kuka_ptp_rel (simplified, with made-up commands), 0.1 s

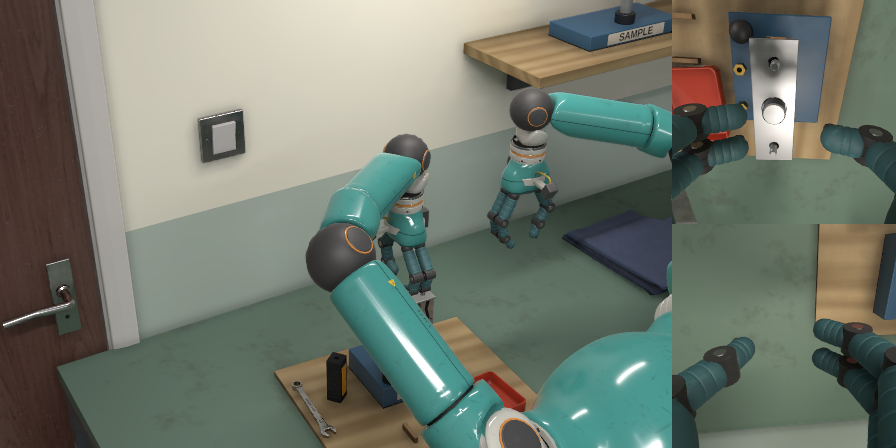R joints 148 83 -89 106 123 -102 -19, 434 -234 1097, -1 1 -100, 25 97 1, 40, tips 0 -29 145, 12 28 147, -12 28 147. L joints 151 42 -97 81 -53 90 51, 490 0 1067, 0 1 -100, 97 -25 0, 45, tips 0 32 129, 12 -30 131, -12 -30 131. Torso joints 386. Base. Camera -500 986 1962, 67 -57 -49, -65 -76 -1

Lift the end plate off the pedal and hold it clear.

R: PTP_REL {A1 0.01, A2 -0.05, A3 -0.01, A4 -0.02, A5 0.00, A6 0.00, A7 0.02}
R: GRIP(40.0)
L: PTP_REL {A1 -0.24, A2 0.66, A3 -0.33, A4 2.34, A5 -0.21, A6 -1.33, A7 2.13}
L: GRIP(45.0)
